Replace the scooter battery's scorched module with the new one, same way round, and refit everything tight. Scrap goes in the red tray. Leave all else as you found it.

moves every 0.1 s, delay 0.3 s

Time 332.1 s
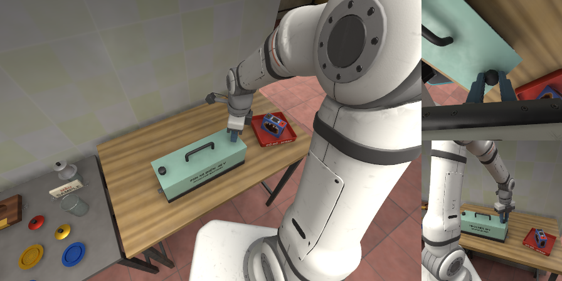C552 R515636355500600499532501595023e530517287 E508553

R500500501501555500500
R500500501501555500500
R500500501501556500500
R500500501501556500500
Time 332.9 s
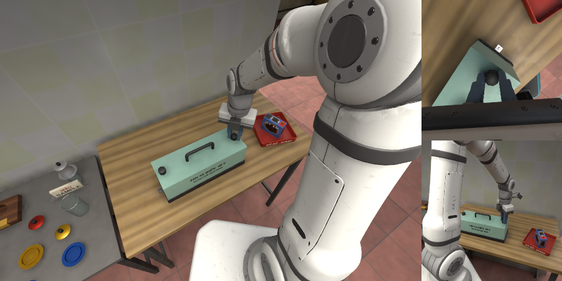C552 R514636355500600499587500451023e530517287 E508553

R500500501501556500500
R500500501501555500500
R500500500501555500500
R500500500501556500500
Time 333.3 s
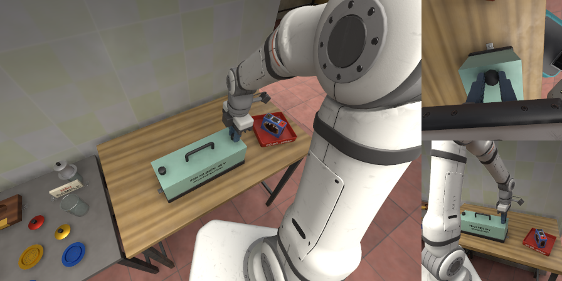C552 R514636355500600500532500405023e530517287 E508553

R500500500501556500500
R500500500501556500500
R500500500501552500500
R500500500501532500500
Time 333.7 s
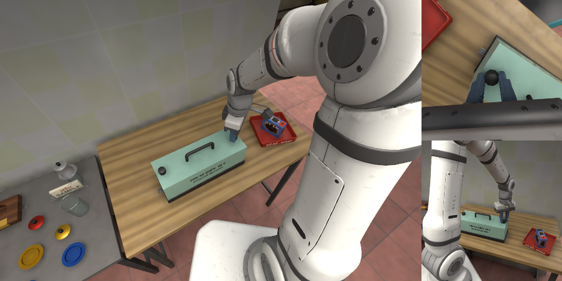C552 R514636355500600499452499412023e530517286 E508553

R500500500501512500500
hold
hold
R500500500501499499510
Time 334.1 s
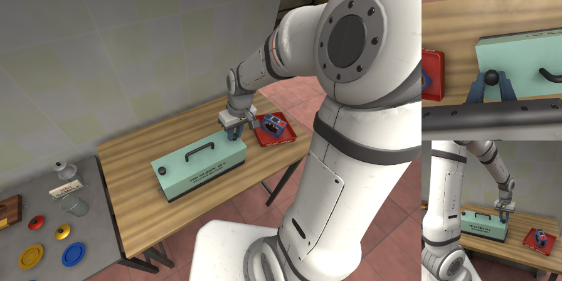C552 R514636355500600500411500454023e530517287 E508553

R500500500501495499508
R500500500500477500500
R500500500500458500500
R501500500500448500500
R500500500501446499500
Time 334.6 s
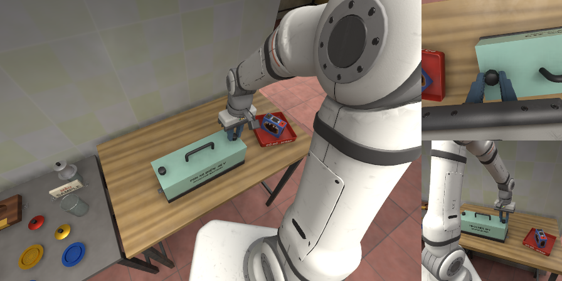C552 R514636355500600500414500449032e530517286 E508553

R500500500500447500500
R500499500500447500500
R500499500500446500500
R500500500500446499500
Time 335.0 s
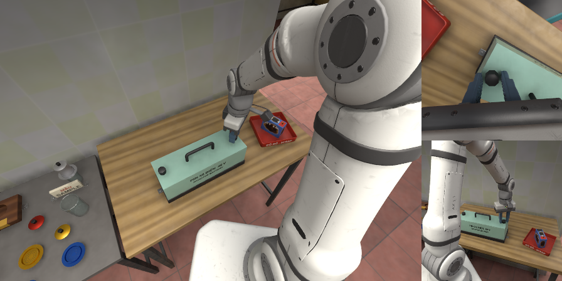C552 R515636355500600500464500407031e530517286 E508553

R500500500500447499500
R500500500500447500500
R500500500500446500500
R500500500500446500500
